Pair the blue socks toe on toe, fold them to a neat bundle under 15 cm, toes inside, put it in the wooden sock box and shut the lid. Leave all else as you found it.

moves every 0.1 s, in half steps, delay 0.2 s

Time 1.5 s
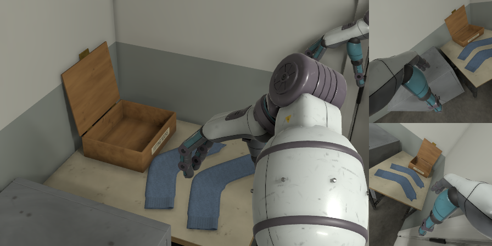C534 R605664554501600499411501545119t521486652i530630654m506630655e684696503 L521644424500600500589500455119t521514652i530370654m506370654e543642309

hold
B503501500
B510503499
B520505497
B531508496
B541510495
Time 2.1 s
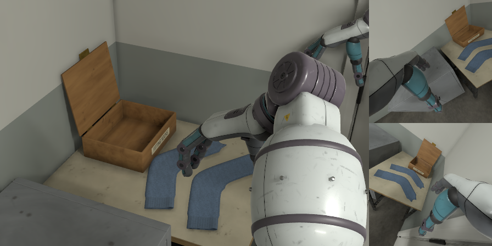C534 R603663554500600499411500545119t521486652i530630654m506630655e682696503 L520644424500600500589500455119t521514652i530370654m506370654e542642309

B549513494
B556514493
B561516492
B565517492
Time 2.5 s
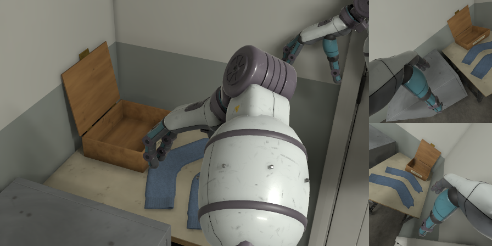C534 R588664559500600499412501547119t521486652i530630654m506630655e668696507 L502644431500600499589500454119t521514652i530370654m506370654e525642315

B567518492
B569518492
B568517491
B565516492
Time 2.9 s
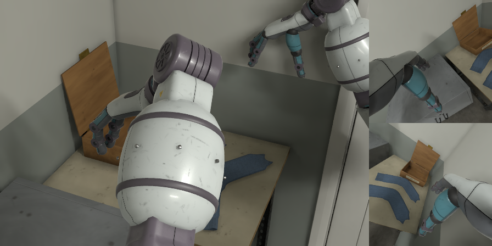C534 R564664568501600499413501549119t521486652i530630654m506630655e644696513 L476644441500600499588500452119t521514652i530370654m506370654e497642324

B561515492
B556515493
B549513494
B540511495
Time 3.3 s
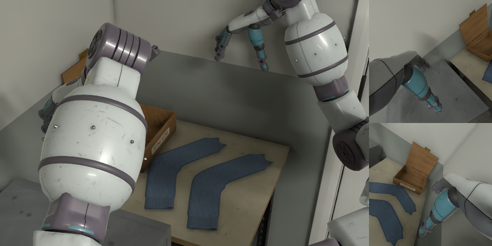C534 R541664577501600499414501551119t521486652i530630654m506630655e620696520 L450645453500600499586499450119t521514652i530370654m506370654e468642335

B531508496
B522506497
B511503499
hold
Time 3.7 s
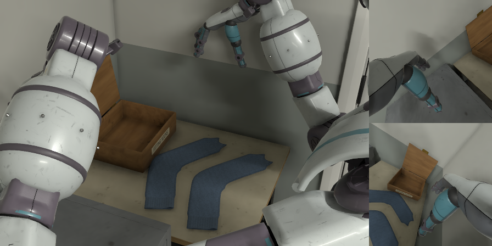C534 R527664582501600499415501552119t521486652i530630654m506630655e604696525 L434645459501600499586499448119t521514652i530370654m506370654e449642343

hold
hold
hold
hold
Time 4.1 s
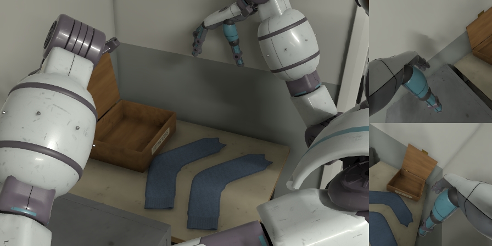C534 R527664582501600499415501552119t521486652i530630654m506630655e602696526 L434644460500600500586500448119t521514652i530370654m506370654e447642344

hold
hold
hold
hold
